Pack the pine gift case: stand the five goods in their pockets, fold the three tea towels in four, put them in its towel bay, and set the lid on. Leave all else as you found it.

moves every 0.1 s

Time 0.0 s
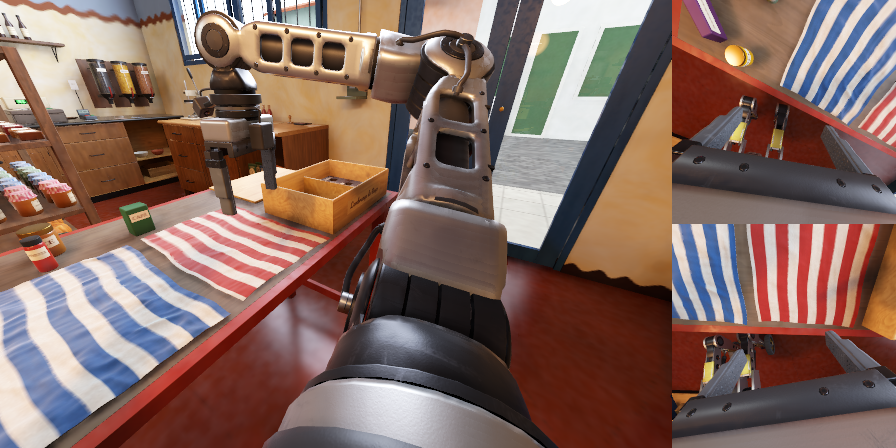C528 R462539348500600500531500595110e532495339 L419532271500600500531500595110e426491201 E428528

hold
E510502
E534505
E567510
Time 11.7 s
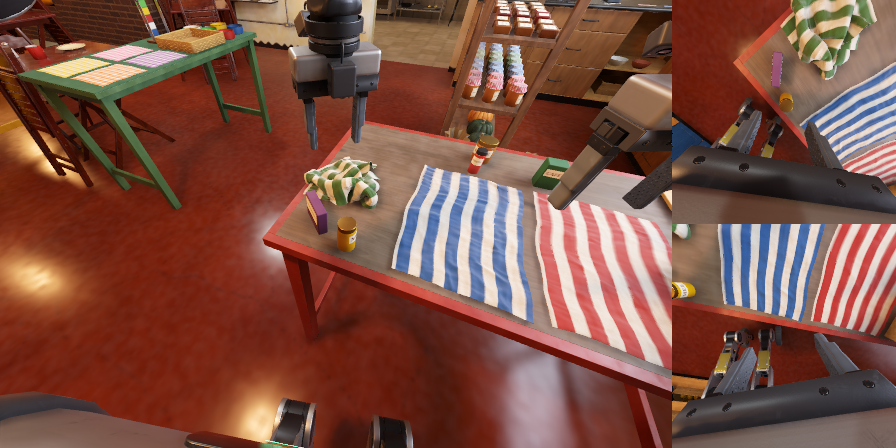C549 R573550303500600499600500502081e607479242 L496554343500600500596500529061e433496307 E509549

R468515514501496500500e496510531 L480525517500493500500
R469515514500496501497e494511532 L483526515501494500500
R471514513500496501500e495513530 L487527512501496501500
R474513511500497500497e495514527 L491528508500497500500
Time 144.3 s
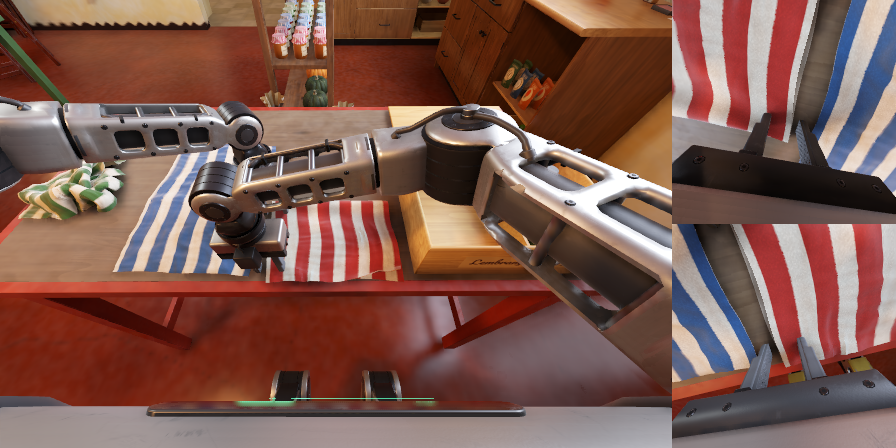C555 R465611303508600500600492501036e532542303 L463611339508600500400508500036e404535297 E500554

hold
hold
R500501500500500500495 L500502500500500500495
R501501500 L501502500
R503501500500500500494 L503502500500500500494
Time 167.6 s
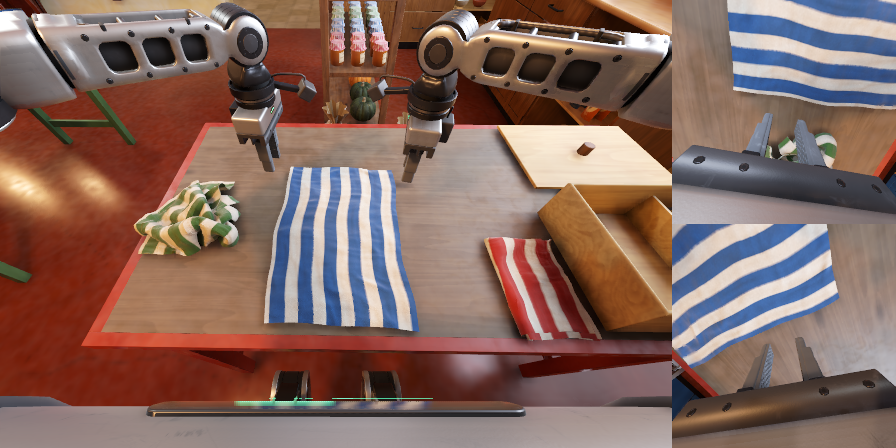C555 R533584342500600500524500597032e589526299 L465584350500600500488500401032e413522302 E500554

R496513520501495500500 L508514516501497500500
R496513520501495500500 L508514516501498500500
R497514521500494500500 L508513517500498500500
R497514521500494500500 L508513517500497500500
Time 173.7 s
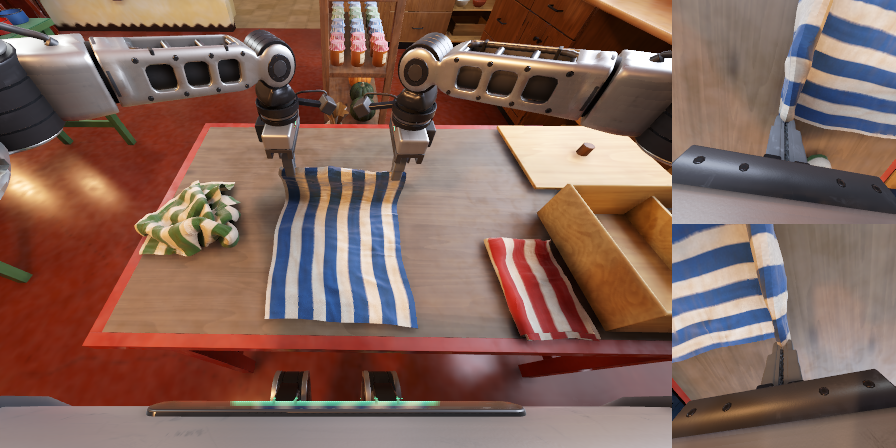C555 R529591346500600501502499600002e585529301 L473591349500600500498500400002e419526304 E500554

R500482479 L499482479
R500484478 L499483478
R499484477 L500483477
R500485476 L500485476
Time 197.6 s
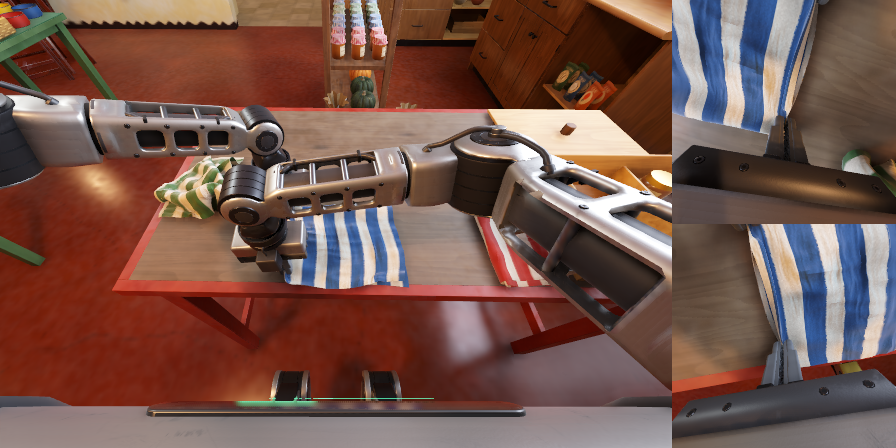C555 R473611302506600501600494505002e541548304 L471611337506600500400506496004e410534300 E500554

hold
R500503499500500500504
hold
L499502501500499500504
R500502499499500500500
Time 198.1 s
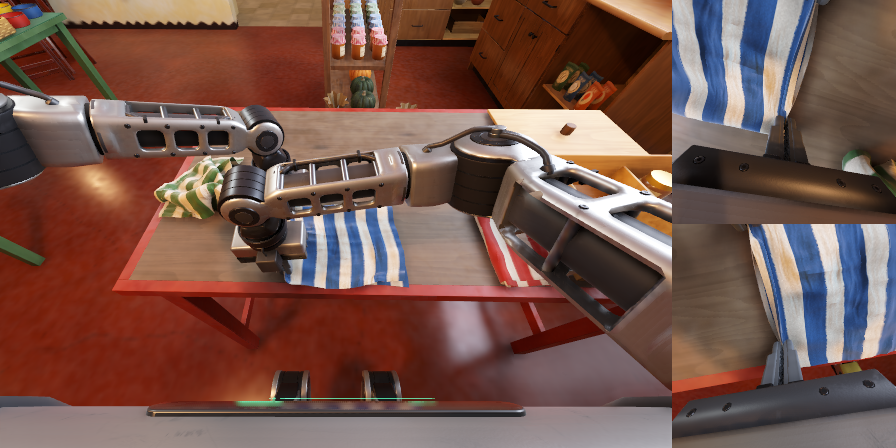C555 R473611302506600501600494505003e541548304 L471611337506600500400506496004e410534300 E500554

hold
hold
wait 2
R501501499 L500501501
R502499499 L501499501
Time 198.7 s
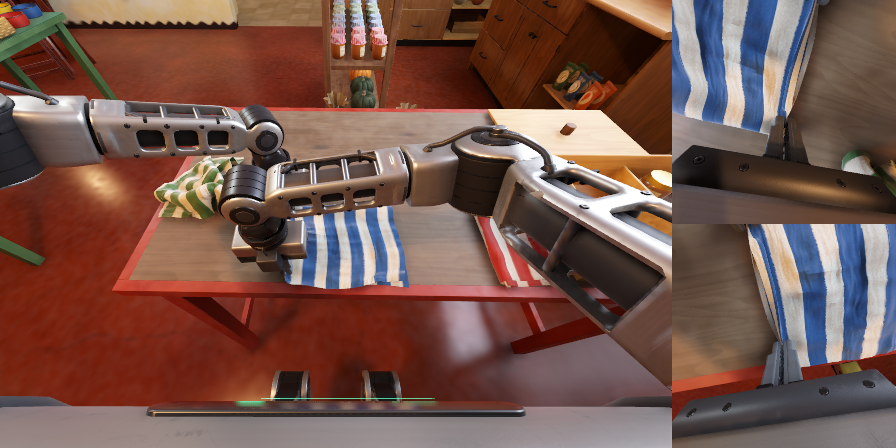C555 R473611302506600501600494505003e542548304 L471611337507600500400506495004e410534300 E500554

R503496499 L502496502
R503493499 L504493502
R504490499500500501500 L505489501501500501500
R506487499 L506487501
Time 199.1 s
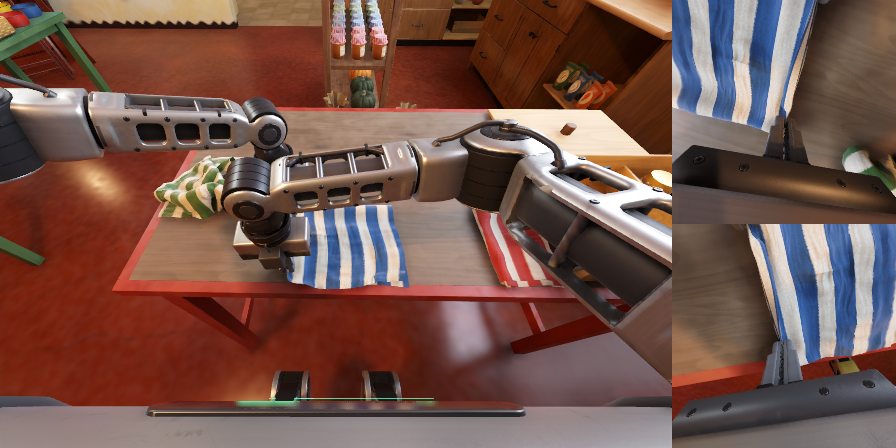C555 R475608302505600501600495505002e544547304 L473608337506600500400506495004e410533300 E500554

R508485499499500501500 L508485501
R509484499499500502500 L509484501
R511484500 L512482501
R514483500500501502500 L514481501500501501500
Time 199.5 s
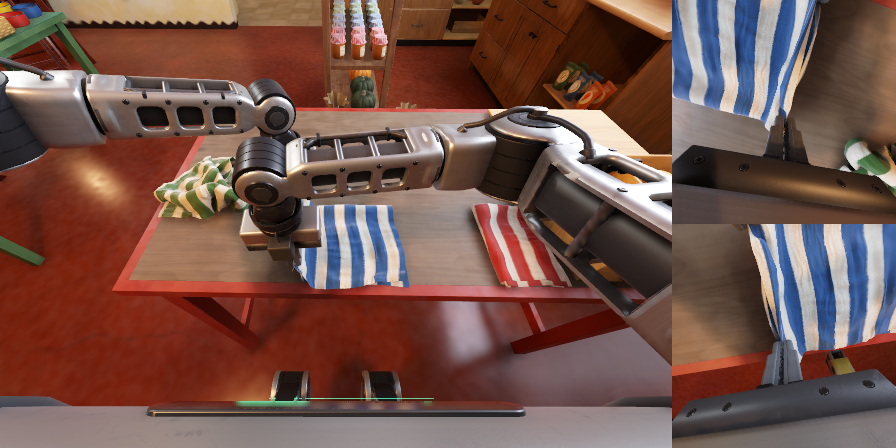C555 R479600302503600501600497505002e549544306 L477601337506600500400506496004e413530302 E500554

R515482499500501503500e521490503 L516481501
R517482500499500503500 L517481501
R518483500499500503500 L518483500501500501500
R519485499499500503500 L519484501
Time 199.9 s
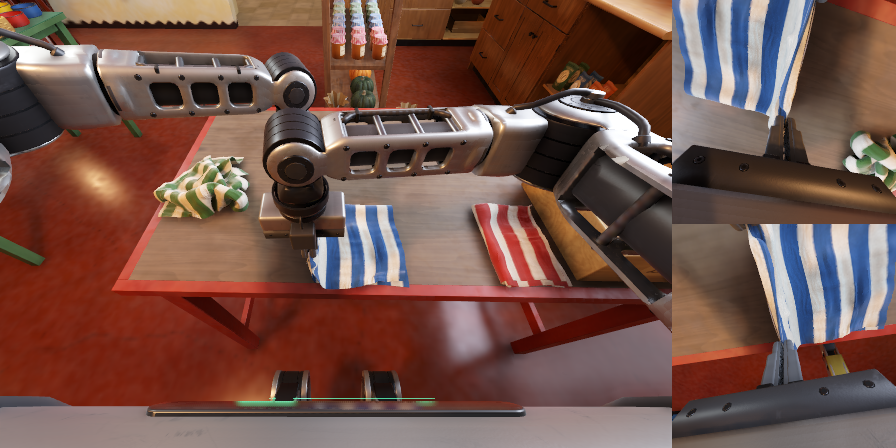C555 R487593302498600500600502504002e559540306 L485593337504600500400504497004e418526304 E500554

R520486500500501503500 L521486501500500501500e521490506
R521488500500501503500 L521488500500500502500
R521491500500500503500 L522491500
R522495499499500503500 L523494500500500501500
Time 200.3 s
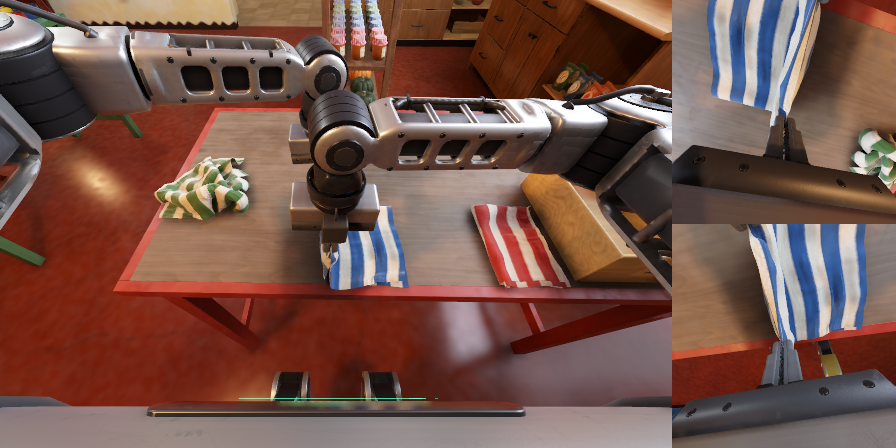C555 R495589302493600501600507503002e571539305 L493589337502600500400502497004e427524306 E500554

R522499500499501504500 L522499500500501501500
R522503500500501504500 L523503500
R521506500500500504500 L523507501500500501500
R521510500500500503500 L522509501
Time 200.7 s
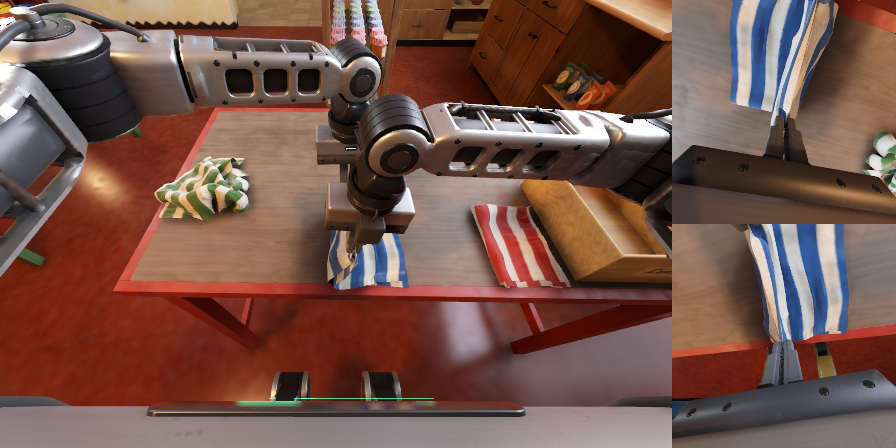C555 R505590302487599500599512503002e584540300 L503590337501600500400501497004e438525308 E500554

R521513500499500503500 L521512500501500501500
R521514500499500504500 L521514500501501501500
R520514500500501504500 L520515500500501501500e525506499
R519515500500501503500 L519515500500500501500
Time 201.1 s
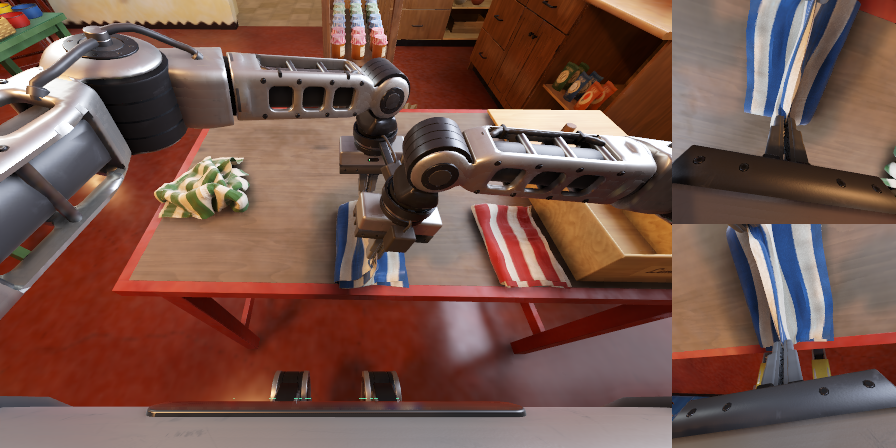C555 R515596302482598500598518502002e595543293 L514596337499600500400499498004e448527308 E500554

R518515500500500502500 L518514500
R517515500500500503500 L517515500500500501500
R516514500500500503500 L516515500
R515513500500500502500 L516513500501501501500
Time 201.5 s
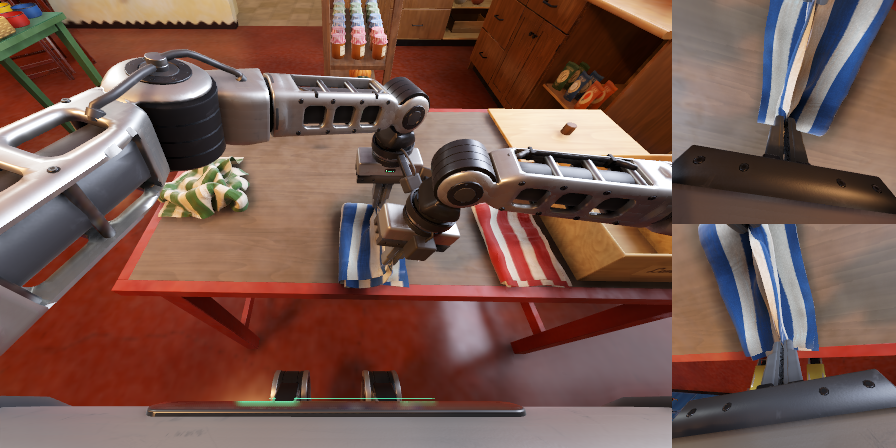C555 R522602302478597500597522502002e603545285 L521602337498600500400498498004e458532306 E500554

R513512500500500502500 L514512500
R511510500500501502500 L512511500
R510508500500501502500e509497490 L510509500
R508507500 L508507500
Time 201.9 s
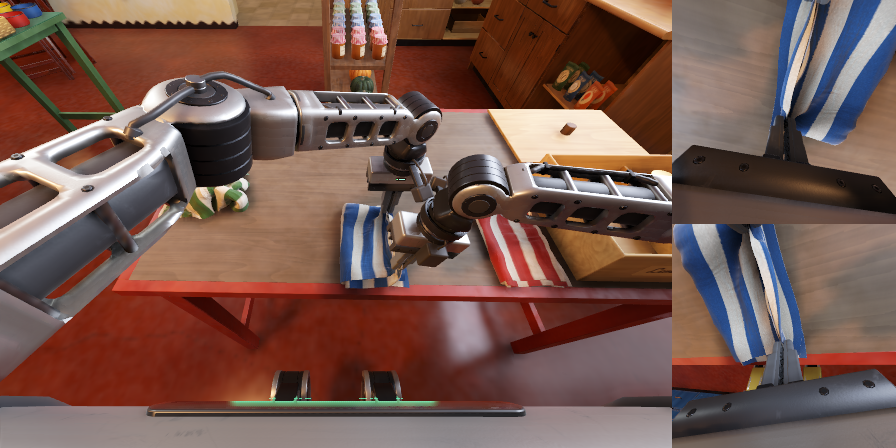C555 R527606302475597500597525501002e608545280 L526607336497600500400497499004e465535304 E500554

R505504500500500501500 L505505500500500501500
R503503500 L503503500
hold
hold
hold
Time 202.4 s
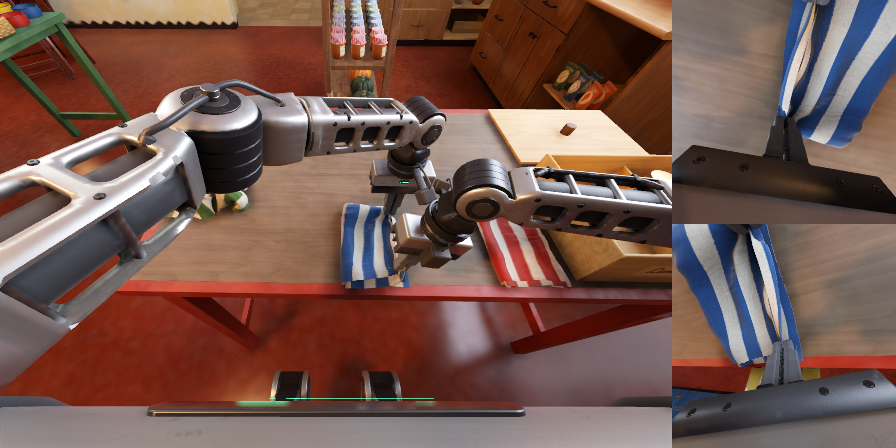C555 R528608302474597500597526501002e610545278 L527608336496600500400496499004e468536302 E500554

R503500500500500500510 L503500501500500498510
R506501500500500500520 L506501500500500496518
R508501499 L508501500500500495500
R508501499 L509501500500500494500
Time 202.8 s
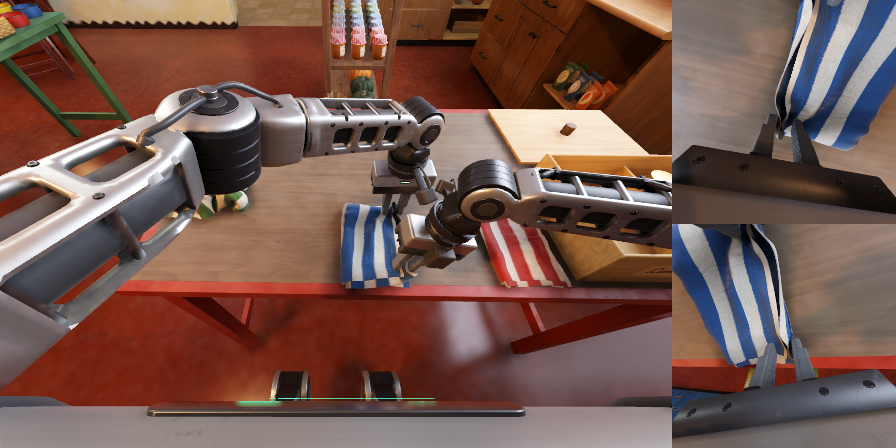C555 R530608302475597500597525501022e611545276 L529608337501600500400501499022e467537303 E500554

R509501500 L509501499500500494500
R509501500 L510501499500500494500
R508501500 L508501500500500495500
R507500500 L506500500500500496500
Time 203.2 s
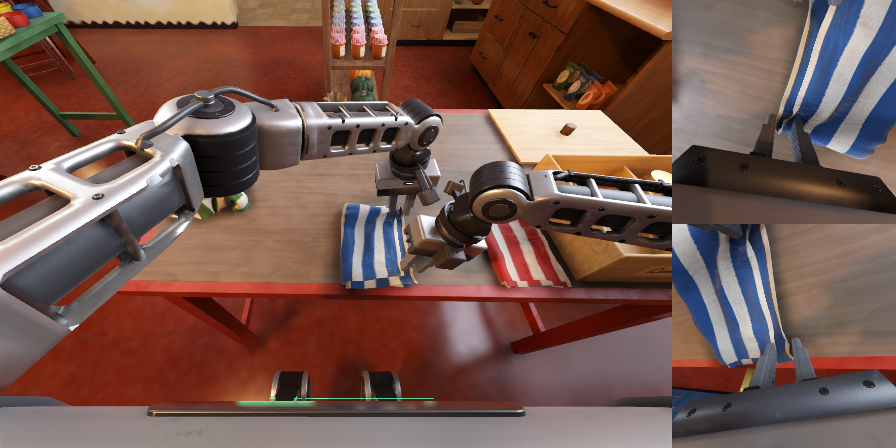C555 R534608302475597500597525501022e613544274 L533609336510600500400510499022e466538303 E500554

R504498500 L503498500500500497500
R502496500 L500496500
R502492500 L498492500
R502488500 L497488499
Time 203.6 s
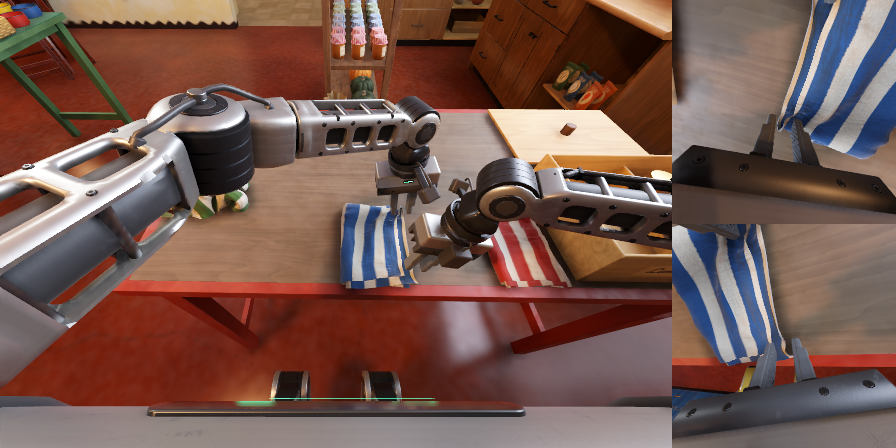C555 R536606302474597500597526501022e615543272 L534607336512599500401512499022e464538303 E500554

R502484500 L496484499
R502482501 L493482498e489486505
R501480502500499499500 L489480499500499500500
R500478504500497499503 L484479500500498501503
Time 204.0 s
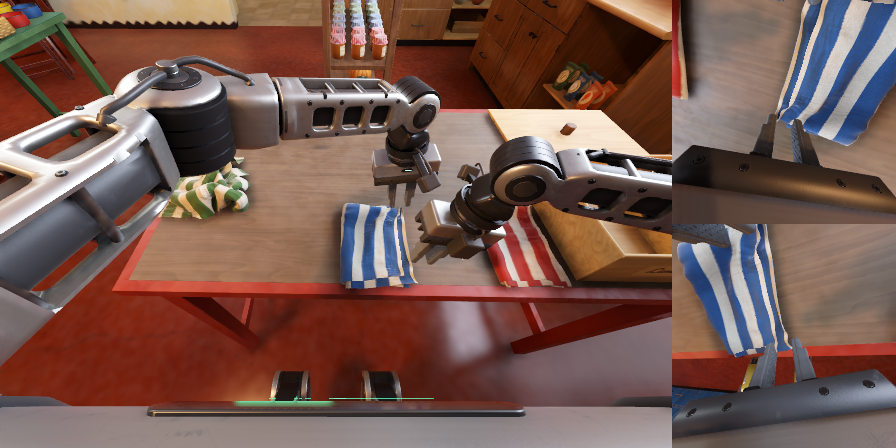C555 R536598303475597500597525502022e615539272 L531599336512599501401512498022e459532306 E500554

R497479507500496498500 L479480501499498501500
R494481510500495497500 L473482502499497501500
R491483512501494496500 L467485503500496501500
R489485514501493495505 L463486504500495501504e465488503
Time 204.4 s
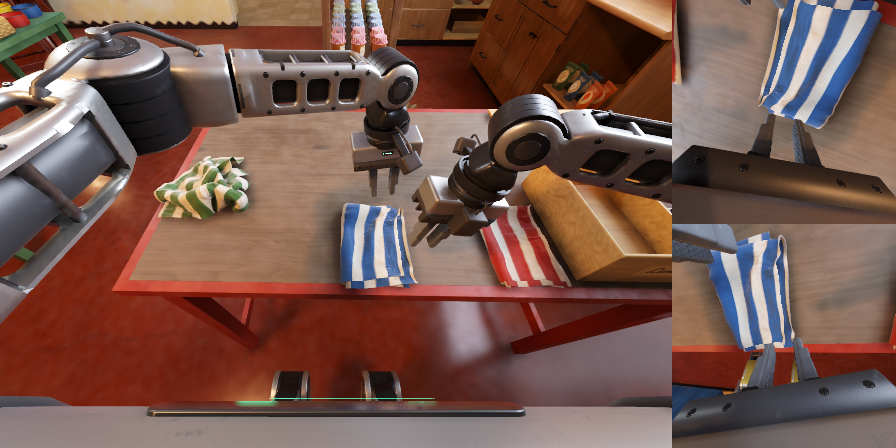C555 R535591306478598499597522508025e612537278 L521592336511599501401511495025e447528308 E500554

R488486515501493495500 L460487505499495501500e465488501
R487486517501492495500 L458488505499495502503
R487486517501491494500 L458489505499494502500
R486487516501492494505 L458489505499494502500
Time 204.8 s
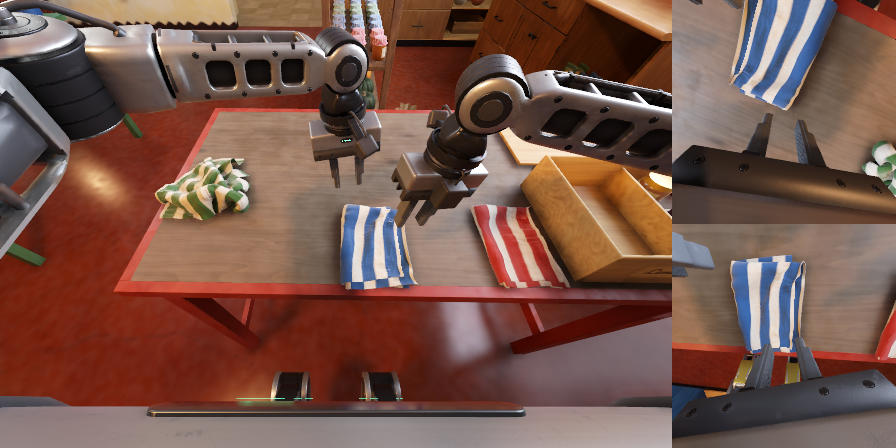C555 R529584314487599498597513521030e603535289 L501586339509600501401509485032e432524307 E500554

R486487517502492495500 L457488505499494501500
R487487517502492495500 L457489505500495501505e467490491
R489487515501493495500e480490515 L458489505500495502500
R490488513501493496504e483488512 L458488505499494502500
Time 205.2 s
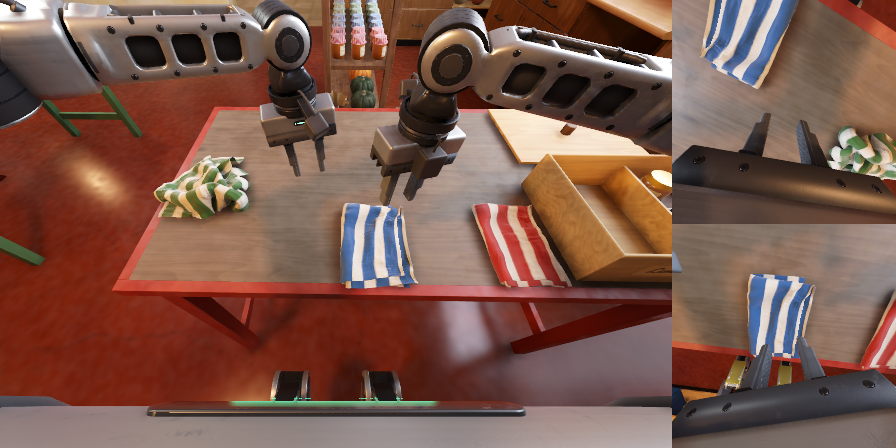C555 R523578321495600499594505533035e593530296 L482580341507600502403507477037e417519303 E500554

R491491512501494497500 L458488505499494502500
R493493509501496497500 L457489505499495502505
R496495506500497498500 L458488505500495501500
R497497504500498499500 L458488504500494501500
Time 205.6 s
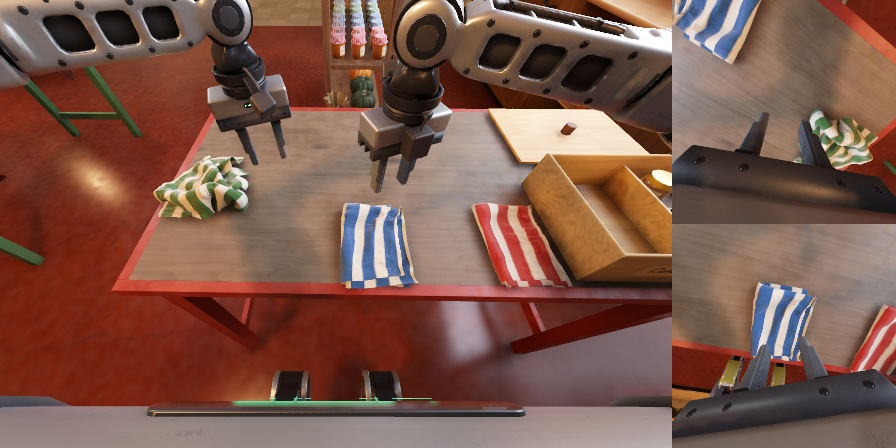C555 R520574325500600500592500540039e587527300 L464575343505600501405505469042e405517297 E500554

L458488505499494502500
L458489505499494502504e481494486
L458489505500494502500e482492485
L458488505500495502500
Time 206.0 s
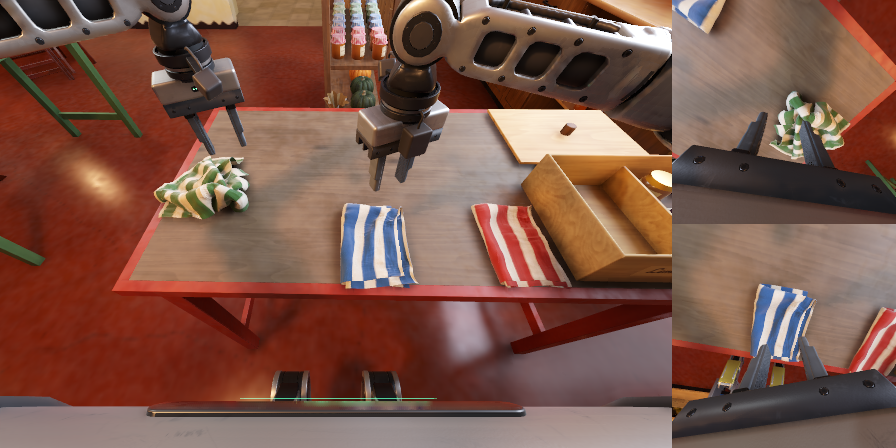C555 R519574325500600500592500540039e587527300 L445570345502600501408503460046e396515291 E500554

L461489505499495501500
L466491504499495501504
L472493503500496501500
L477494503500497501500
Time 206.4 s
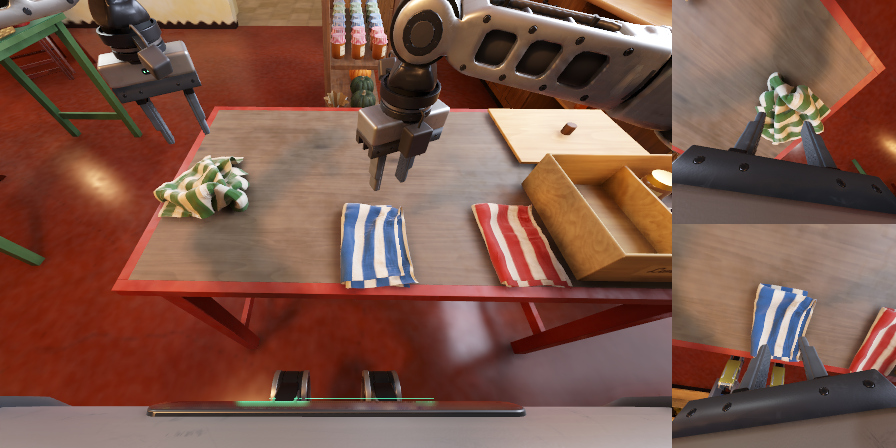C555 R519574325500600500592500540039e587527300 L431566346501600500411501454050e390515286 E500554

L484495502
L490497501500499501500
hold
hold
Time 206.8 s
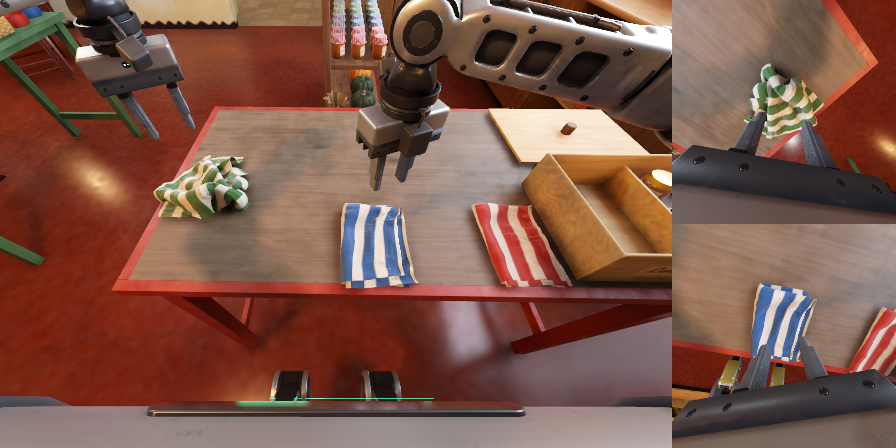C555 R519574325500600500592500540039e587527300 L425564347500600500412500452050e389514285 E500554

hold
B500500502
L500500500 B500500507
B500500514
B500500521
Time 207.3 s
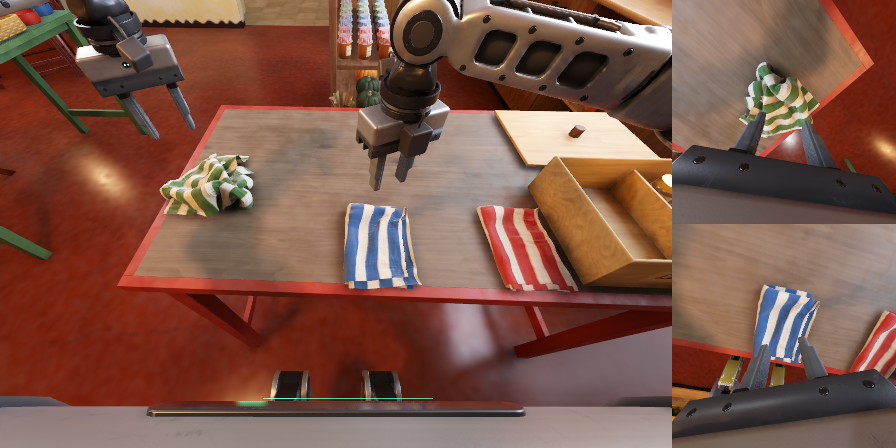C555 R519574325500600500592500540039e587527299 L425564347500600500412500452050e390514286 E500554

R499500500 B500500529
L499500500 B500500536
B500500543
B500500549
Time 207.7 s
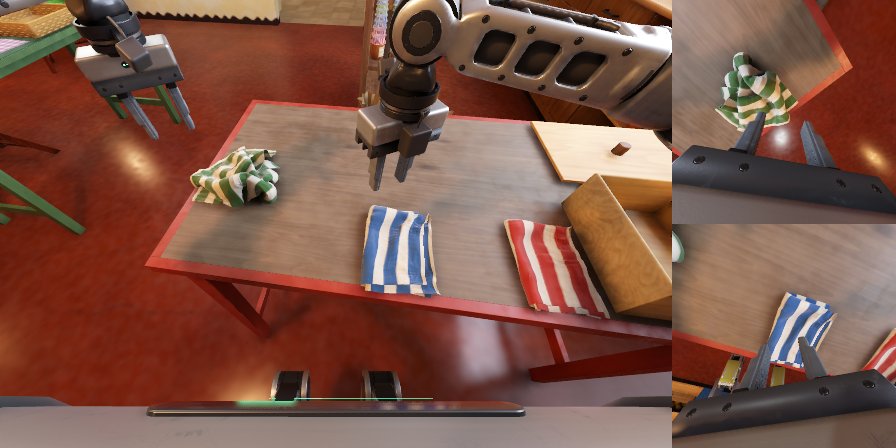C555 R519574325500600500592500540039e588527299 L425564347500600500412500452050e390514287 E500554

B500500555
R499500500 B500500560
B500500565
L499500499 B500500570
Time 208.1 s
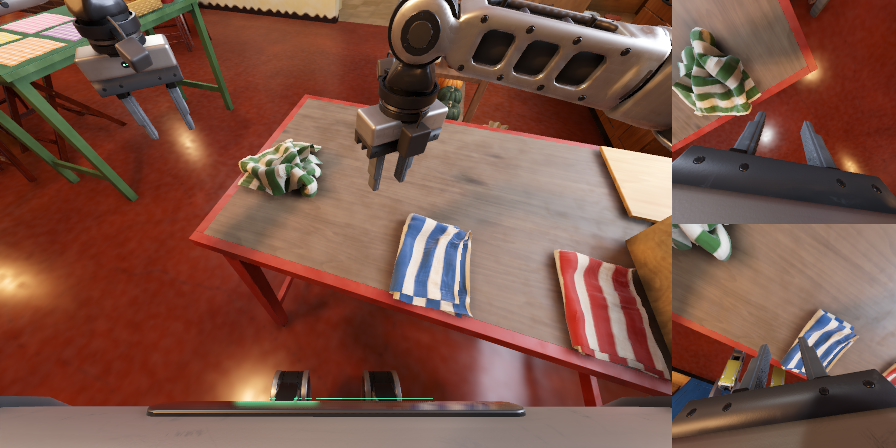C555 R519574325500600500592500540039e588527298 L425564347500600500412500452050e391514287 E500554

B500500574
B500500577
B500500579
B500500581
